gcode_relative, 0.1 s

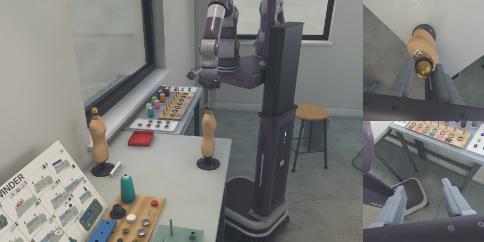R 232 -374 343, 21 73 -65, 96 -28 -2, 60. L -119 545 291, -1 0 -100, 92 -38 -1, 36. Base. Camera -901 1478 756, 65 -64 -41, -71 -70 -3

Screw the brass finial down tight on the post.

T2 G91 G1 X-0.3 Y0.1 Z0.1 A0.2 B-0.2 C10.1 S36.0
